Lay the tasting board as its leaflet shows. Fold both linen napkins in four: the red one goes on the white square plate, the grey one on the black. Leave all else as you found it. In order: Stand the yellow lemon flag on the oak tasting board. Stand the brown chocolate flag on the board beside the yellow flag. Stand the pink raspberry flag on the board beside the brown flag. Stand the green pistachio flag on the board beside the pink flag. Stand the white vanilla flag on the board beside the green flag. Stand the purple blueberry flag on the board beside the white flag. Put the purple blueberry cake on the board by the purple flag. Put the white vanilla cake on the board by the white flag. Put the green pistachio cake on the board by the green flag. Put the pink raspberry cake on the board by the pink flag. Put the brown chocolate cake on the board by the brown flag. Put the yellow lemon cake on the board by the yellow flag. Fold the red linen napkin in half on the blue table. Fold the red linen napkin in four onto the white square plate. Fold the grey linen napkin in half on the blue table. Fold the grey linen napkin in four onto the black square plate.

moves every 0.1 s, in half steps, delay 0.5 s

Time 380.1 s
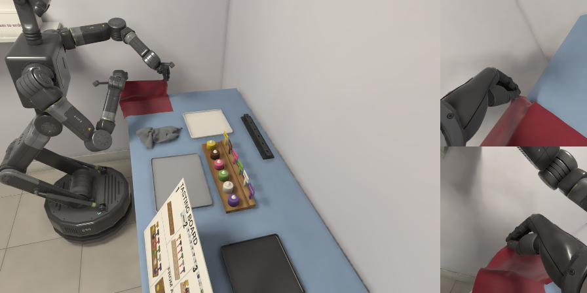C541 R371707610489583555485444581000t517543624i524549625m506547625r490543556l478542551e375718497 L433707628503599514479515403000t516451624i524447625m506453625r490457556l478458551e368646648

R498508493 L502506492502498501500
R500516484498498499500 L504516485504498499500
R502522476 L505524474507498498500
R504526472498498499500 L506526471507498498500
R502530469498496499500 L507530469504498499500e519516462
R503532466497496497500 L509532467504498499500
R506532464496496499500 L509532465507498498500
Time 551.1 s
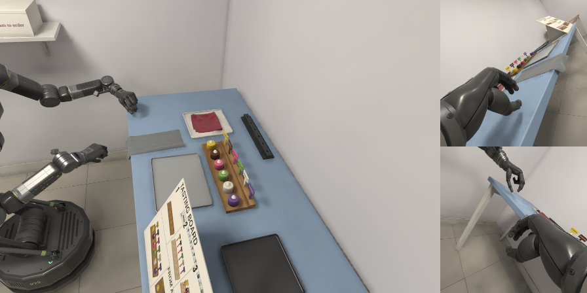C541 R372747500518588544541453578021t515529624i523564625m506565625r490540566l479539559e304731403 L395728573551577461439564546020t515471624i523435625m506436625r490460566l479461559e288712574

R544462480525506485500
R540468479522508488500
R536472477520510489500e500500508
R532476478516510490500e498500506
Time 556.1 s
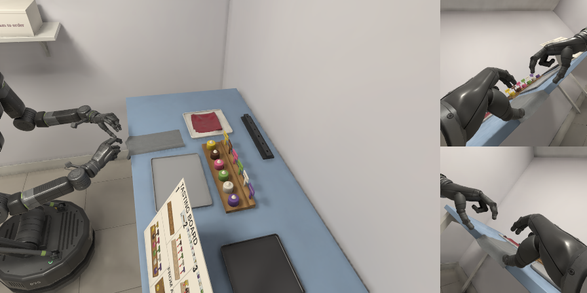C541 R395727493540551576524414545060t515510624i523584625m506584625r490540566l479539559e306732409 L386727524574552458455585526060t515491625i524416625m506416625r490460566l479461559e265732546

R500530500e501548502 L500528500e503548497
R500510500501500498500 L500510500e502530501
Le502508501
L500494500
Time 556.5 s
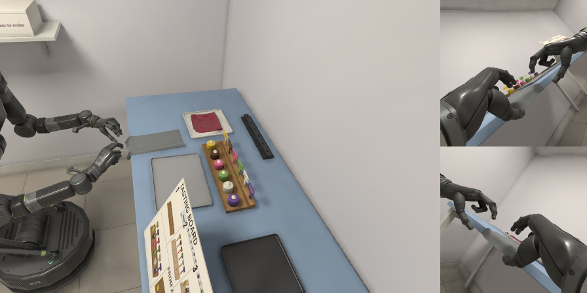C541 R395736493540552576525415546060t515510624i523584625m506584625r490540566l479539559e304739412 L386736524574552458455585526060t515491625i524416625m506416625r490460566l479461559e266739542

R498500499
hold
R502500501
R508500509 L511500499498498499500e507498511
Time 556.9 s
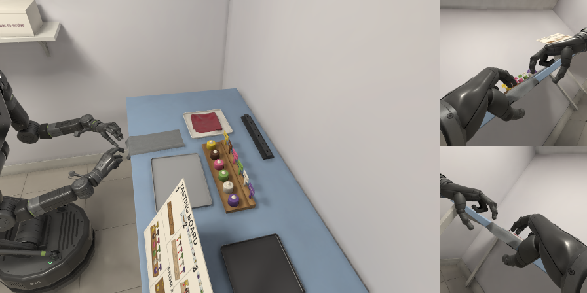C541 R395741494540551576524414545060t515510624i523584625m506584625r490540566l479539559e304748413 L386741524574552458455585526060t515491625i524416625m506416625r490460566l479461559e266748541

R514498517e523498501 L523502501e516496522
R519498520e530494498 L529502500498500499500e522494523
R521500519e530494498 L528500496e523494520
R521498519e529494502 L527498493e525492516
R519500520e529494502 L527498493e525494514
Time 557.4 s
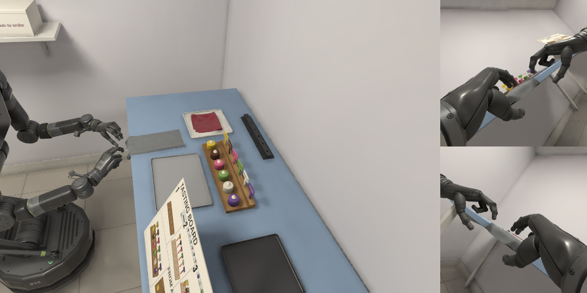C541 R395741493540551576524414545060t515510624i523584625m506584625r490540566l479539559e304748413 L386740524574552458455585526060t515491625i524416625m506416625r490460566l479461559e266748541

R519498520e529492502 L526498495e526494512
R520498518e529492502 L526498495e524492509
R519498514e525492501 L524496497e522492511
R516496511e523494501 L519496499e519492512
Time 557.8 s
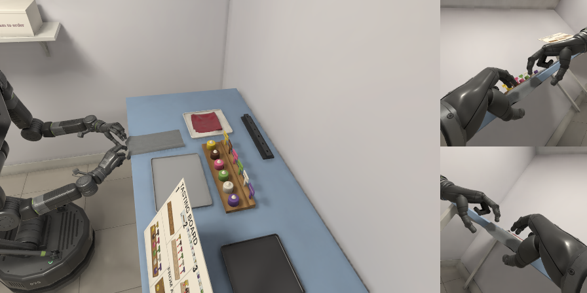C541 R399740497540551576524414545060t515510624i523584625m506584625r490540566l479539559e309747414 L391741523575551458455586525060t515491625i524416625m506416625r490460566l479461559e270747545

R514498508e521494498 L516496501e517494513
R515496507t500501500i500498500m500499500e521494498 L515498500t500499500i500501500e515494513
R506496502 L508494500t501494499i500503500m500503499r500500499e509494511
R498490499t500503500m500498500 L498492499t500498500i500502500m500502500r499500500
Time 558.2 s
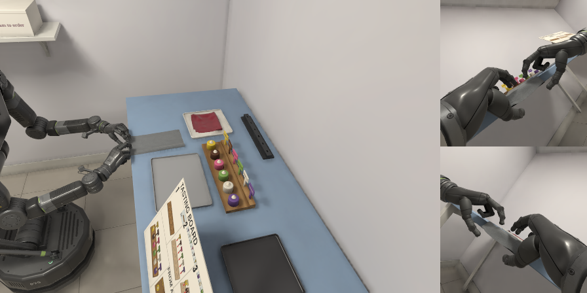C541 R403740501540551576524414545060t515510624i523584625m506584625r490540566l479539559e315746414 L397741522575551457455586525060t515491625i524416625m506416625r490460566l479461559e276745547

R492488498t501507500i500498500m500497500r500500499 L492488500t500494500i500503500m500503500
R493488496t500502500m500498500r500500499 L490490499t501486499i499508500m500507499r500499498l500499498
R493492496t500502500i500498500m500498500 L494492500t500498500i500503500m500503500r500499500l501500500
R495494496t501513499i500493500m500493499r500500498l500500498 L496494501t500492499i500505500m500505500r500500499l500500499
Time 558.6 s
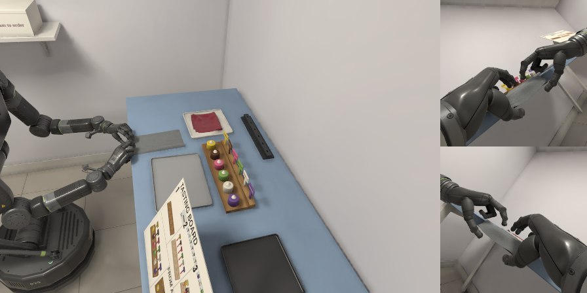C541 R407740503540552576524414545059t515510624i523584625m506584625r490540566l479539559e319744414 L401740522575551457455586525060t515491625i524416625m506416625r490460566l479461559e279744550

R497494497t500504500i500496500m500496500r500500501l501500500 L495494503t499503500i500501500m500501500r500500501l500500501
R497494497t500503500i500495500m500495500r500500501l500500501 Lt500497500i500502500m500502500
R497494497t499499500i500499500m500499500l500500501 L496496501t501487498i499507499m500507499r500500499l501500499
R497496495t500510498i500495499m500496499r500501498l500500499 L496494501t500497500i500504500m500504500r500500501l501500500
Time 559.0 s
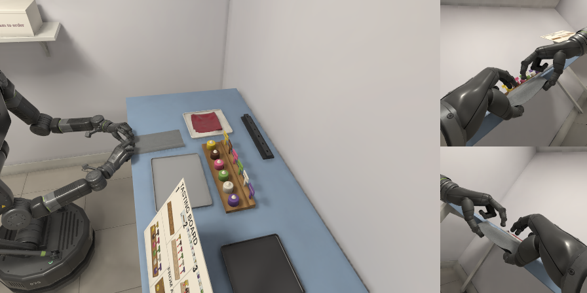C541 R406739503540551576524414545052t515515624i523581625m506581625r490540566l479539559e320744413 L401739522575551458455586525046t515482624i524421625m506421625r490460565l478461559e279743552

R497496495t500502500i500496500m500496500r500501500l501500500 L495494503t500500501i500504501m500504501l500500501
R497496495t500502500i500496500m500496500r500500501 L496494501t500498500i500501500m500502500r500500501l500500501
R497494497t500501501i500497501m500496501l500500501 L496494501t501484496i500507498m500507498r500500497l500500498
R497494497i500496500m500496500 L496494501t500498500i500504500m500503500r500501500l501500500
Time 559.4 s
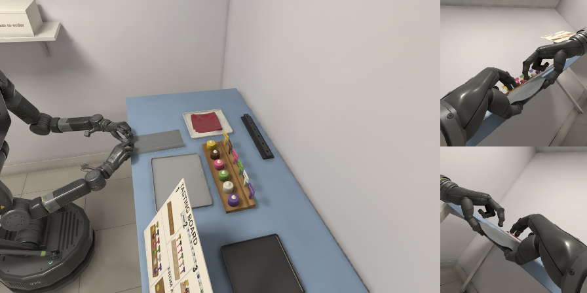C541 R406738502540551576524414545041t516520624i523576625m506576625r490540566l479539559e319744412 L400738523575551458455586525040t515479624i523425625m506424625r490460565l478461559e278743553

R497494497t500503500i500495500m500495500 L496496501t499501502m500503501r500500501l500500501
R497496497t500504500i500494500m500495500 L496496501t499505502i500502501m500502501
Rt500502500i500499500m500499500 L496496501t500496499i500503499m500503499r500499500l500500499
Rt501513497i499494498m500494498r500500498l500500498 Lt501484495i499508498m500508497r500500497l500500497
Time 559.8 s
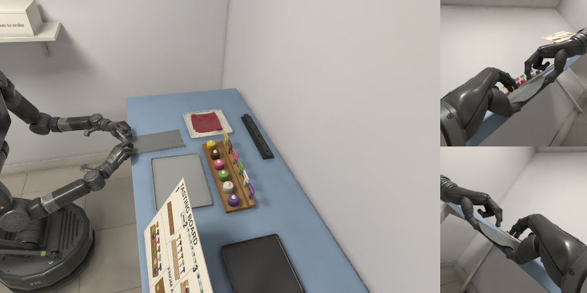C541 R405737502540551576524414545032t515524624i523571625m506571625r490541566l479539559e319744411 L399737523575551458455586525029t515474624i523430625m506430625r490460566l479461560e278743553

Rt499500500i500499500m500499500r500500499l501500500 Lt500499500i500501500m500500501r500501500l501500500
Rt500509497i500494498m500495498r500500499l501500499 Lt501496499i500502500m500502500r500500499l501500500
Rt502518493i499489497m500491496r500500497l500500497 Lt499510502i501497501m500497501r500500502l500500502
Rt502520492m499490496l500500497 Lm500499501
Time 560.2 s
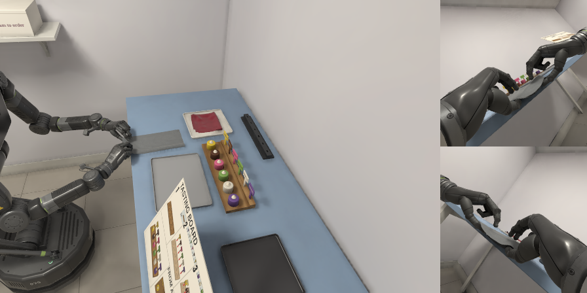C541 R405736501540551576524414545023t515528624i523565626m506566625r490540566l479539560e319744410 L399737523575551458455586525020t515470624i523434625m506435625r490460566l479461560e277743554

Rt501510497i499495499m500495499r500500497
Rt500502500i500497500m500498501r500500497l501501498 Lt500502501
R498496499t500498501i500498500m500500501l501501498
Rt499497502i500498500r500500497l501501498
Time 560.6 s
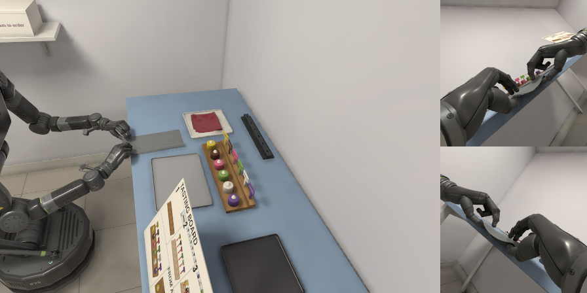C541 R405737501540551576524414545013t515534623i523562625m506562624r490540565l479539559e319744410 L398737524575551458455586525009t515463623i523439625m506438625r490460565l479461559e277743554

R498498499t499496502i500499500r500501497l500500498
Rt499496502i500501501m500501501r500501498l500501498
Rt500496501r500502500l500501500
Rt500497501r500501502l500500501
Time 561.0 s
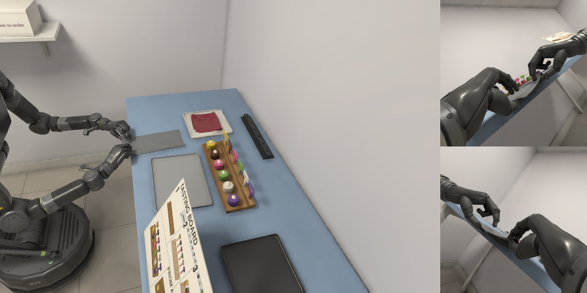C541 R405737501540551576524414545000t516544620i523557624m506556623r490540561l479539556e319744410 L398737524575551458455586525018t515470624i524437625m506437626r490460566l478461560e277743554

Ri501500500r500500503l500499502
Rt500493501i501507500m500506501r500498507l501498506
Rl500499506
hold
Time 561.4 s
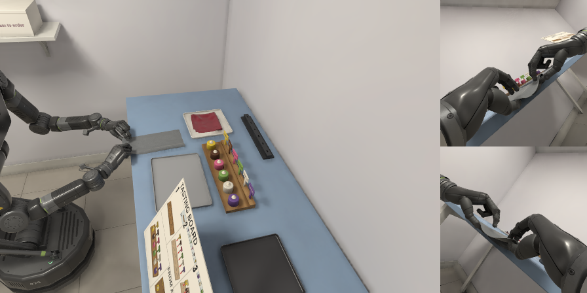C541 R405736501540551576524414545001t515540622i523556624m506557624r490541558l479541553e319744410 L398737523575551458455586525018t515470624i524437625m506437626r490460566l478461560e277743554

Rl500500501
hold
Rt500504500i500496500m500495500 Lt500495500i500504500m500506500
hold
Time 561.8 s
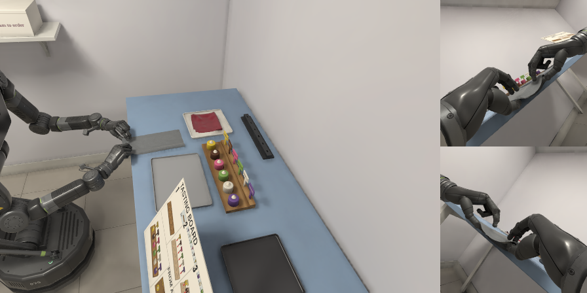C541 R405736501540551576524414545008t515536624i524558625m506559625r491541562l479540556e319744410 L398737523575551458455586525018t515470624i524437625m506437626r490460566l478461560e277743554

Ri500496500m500495500 Lt500495500i500505500m500506500
Rt500503500i500496500m500495500 Lt500495500i500505500m500506500
Rt500503500i500496500m500495500 Lt500496500i500505500m500506500
Rt499503500i500496500m500495500 Lt500496500i500505500m500506499
Rt499503500i500495500m500495500 Lt500495500i500505500m500506499
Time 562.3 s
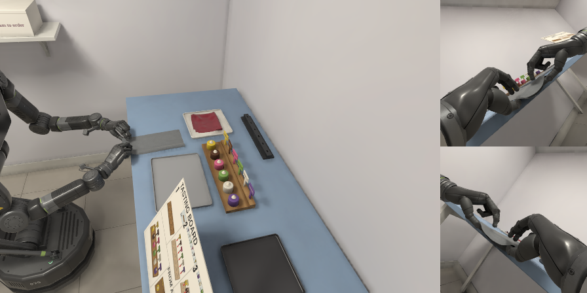C541 R405736501540551576524414545016t515532624i524563625m506562625r490540566l479539559e319744410 L398737523575551458455586525015t515468624i524438625m506438626r490460566l478461560e277743554

Rt500503500i500495500m500495499 Lt500494500i500506500m500506499
Rt500504500i500495500m500494499 Lt500493499i500507499
Rt500504500i500495499 Lt501490497i498505498m499506497
Rt500505500i499495499 Lt502475490i496511495m498513493r500500498l501500498
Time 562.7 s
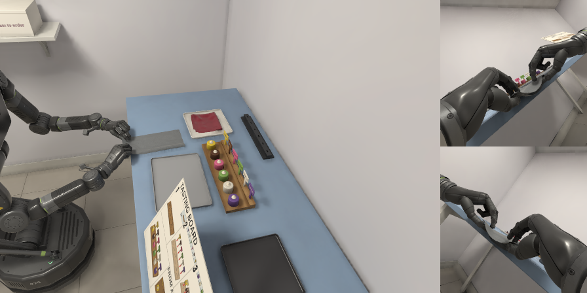C541 R405736501540551576524414545005t516536624i524557625m506555626r490540566l479539559e319744410 L398737523575551458455586525002t515462624i524444625m506447626r490460566l478461560e277743554

Rt500506500m500498499 Lt504463483i495516493m497519489r500500497
Rt501516494i497493497m499491495r500501499l500500499 Lt505458479i495518492m496521488r500500497l501500497
Rt503529487i495486494m498484491r500500497l500500497 Li496518491m496520488r500500497
Rt505538479i494481491m497479487 Li498519491r500500497l501500497
